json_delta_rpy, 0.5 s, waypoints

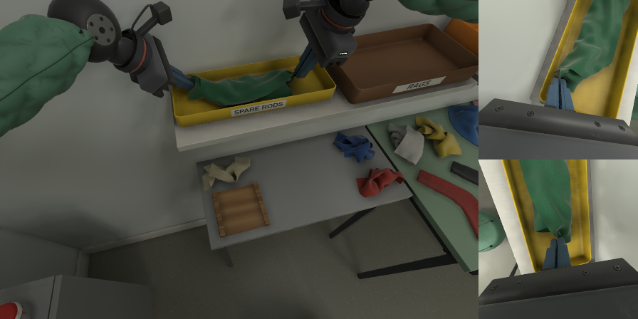R 802 -4 430, 24 18 -95, 96 8 26, 2. L 846 248 412, 29 -54 -79, -96 -17 -23, 2. Base. Camera 417 211 748, 52 -9 -85, -21 -98 -3

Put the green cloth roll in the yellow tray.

{"right": {"position": {"x": 28.4, "y": 5.5, "z": 31.2}, "rotation": {"roll": 4.6, "pitch": 1.3, "yaw": -2.5}, "grip": 0.05}, "left": {"rotation": {"roll": 0.0, "pitch": -0.1, "yaw": 0.0}, "grip": 0.00}, "base": {"forward": -0.1, "left": 0.0, "turn_left": 0.0}}
